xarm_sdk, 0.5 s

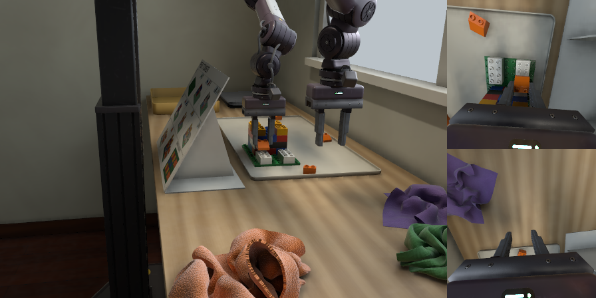R 355 -348 136, 0 0 -100, -100 3 0, 40. L 274 -81 64, 0 0 -100, -100 3 0, 30. Base. Camera -33 -1217 394, 16 94 -29, 99 -17 1
right.set_servo_cartesian([355.0, -348.2, 135.9, 179.7, -0.1, -91.7])
right.set_gripper_position(313)
left.set_servo_cartesian([274.1, -81.4, 63.9, -179.9, 0.1, -91.9])
left.set_gripper_position(235)
base.move(0.0, 0.0, 0.0)

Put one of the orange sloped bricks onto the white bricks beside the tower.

right.set_servo_cartesian([355.2, -348.2, 135.9, 179.7, -0.1, -91.7])
left.set_servo_cartesian([273.4, -80.2, 59.3, -179.9, 0.1, -91.9])
left.set_gripper_position(3)
